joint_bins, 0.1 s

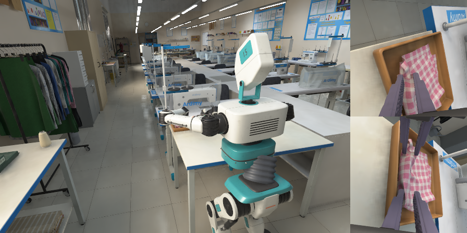R joints 70 14 -82 79 -146 51 -10, 669 57 56, 70 36 -62, 71 -19 68, 21. L joints 85 36 -99 82 -125 46 139, 700 180 45, 66 -12 -74, 71 -19 67, 21. Torso joints 271. Base. Camera -758 658 743, 89 -26 -37, -30 -95 -5

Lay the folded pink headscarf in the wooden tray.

129 131 129 133 128 131 129 47 129 130 129 132 128 130 128 47 128 128 128 128
